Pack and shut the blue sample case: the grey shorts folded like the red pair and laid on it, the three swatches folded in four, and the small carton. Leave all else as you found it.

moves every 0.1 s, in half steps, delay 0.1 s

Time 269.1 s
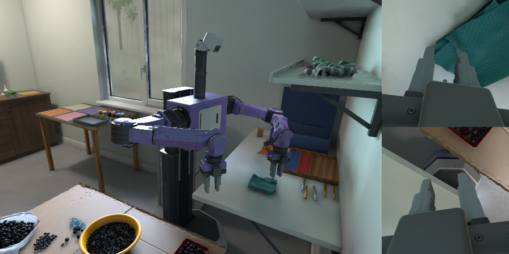C519 R524638445500600500403500474033e440576447 L611653497500600501404500472030e629598580

L507540479
L500528494
L500518500
L498512501
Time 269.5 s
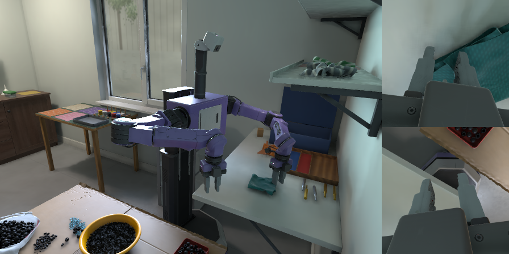C519 R524638445500600500403500474033e440576447 L612659493500600501406500467030e626602576

L500510500500500500493
L496508499
L493504498499500502494
L491502498
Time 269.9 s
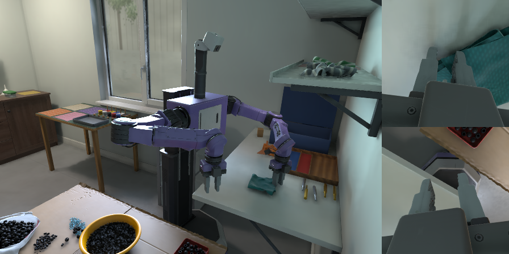C519 R524638445500600500403500474033e440576447 L611661493500600501406500466016e626602576

L491500498499500502494
L493500498499500502500
L491500496499500502490
L491500496499500502500
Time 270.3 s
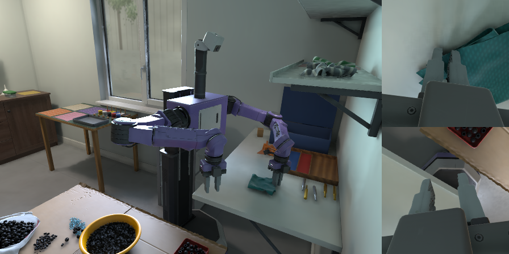C519 R524638445500600500403500474033e440576447 L610661493498600500406498466000e626603576

L491500496499500502500
hold
hold
hold
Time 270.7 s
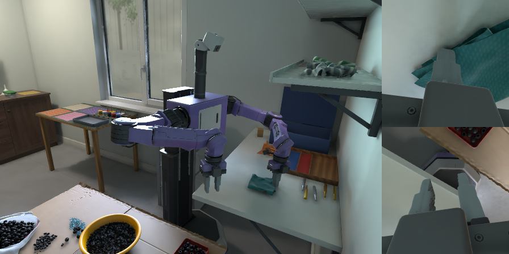C519 R524638445500600500403500474033e440576447 L609661492497600499406497466000e626603575

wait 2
L500502500
hold
L501502504
L505502511
L507502517e504506515
L509500518e505506519
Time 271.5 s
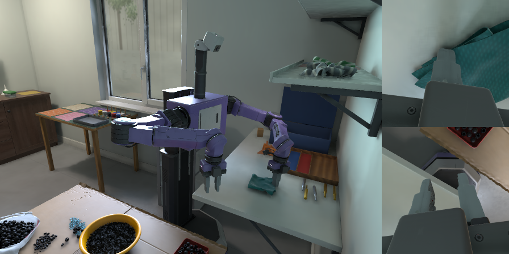C519 R524638445500600500403500474033e440576447 L609662493497600499406497466000e626603576

L509500518
L509500516
L505502511
hold
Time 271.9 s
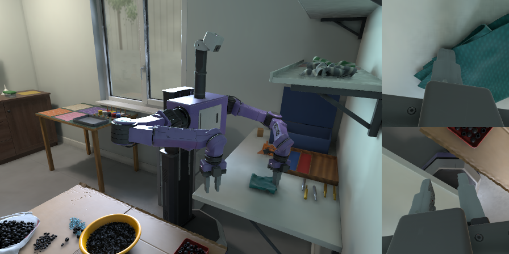C519 R524638445500600500403500474033e440576447 L610662496497600499406497466000e627604579

L501500502
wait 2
L501484502500500500510
L503470503500502500512
L505470511500512500500
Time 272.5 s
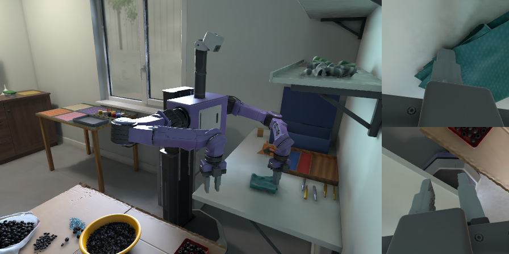C519 R524638445500600500403500474033e440576447 L611662497497600499406497466000e627603580

L509482518501524502503e505500517
L511494526501534502500
L514498527501538502504
L512500528500538500500
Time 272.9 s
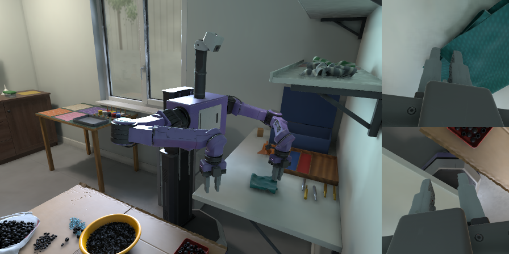C519 R524638445500600500403500474033e440576447 L612657499496600499403496478015e628602582

L511500526500538500503
L509498526501536502500e503510526
L512498528501536502504
L512500528501536502500
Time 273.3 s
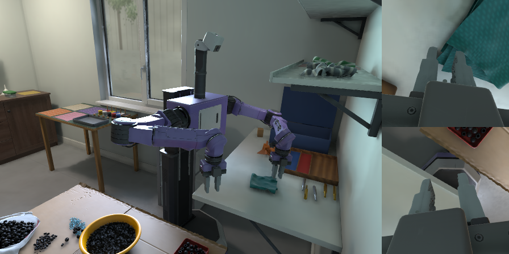C519 R524638445500600500403500474033e440576447 L614657504496600500400496501022e629602587

L513502525500536500500
L509516518500524500500
L505528509500512500500
L501530502
